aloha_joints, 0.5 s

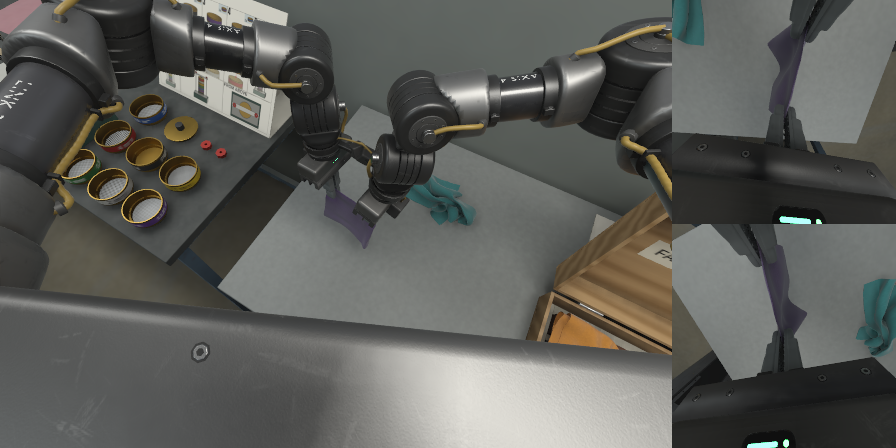R joints 84 10 -104 109 -70 -17 130, 433 -34 195, 8 14 -99, 84 -54 0, 4. L joints 87 11 -108 92 -65 3 48, 486 50 195, -9 -13 -99, -84 54 0, 4. Torso joints 935. Base. Head 6 63. Camera 113 6 770, 45 5 -89, 10 -100 0
[1.525, 0.184, -1.886, 1.603, -1.131, 0.052, 0.843, 0.04, 1.461, 0.176, -1.815, 1.906, -1.229, -0.290, 2.261, 0.03, 0.935, 0.000, 0.000, 0.000, 0.099, 1.098]

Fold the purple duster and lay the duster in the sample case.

[1.526, 0.184, -1.886, 1.604, -1.131, 0.051, 0.844, 0.00, 1.461, 0.177, -1.815, 1.906, -1.229, -0.289, 2.260, 0.00, 0.935, 0.000, 0.000, 0.000, 0.098, 1.097]
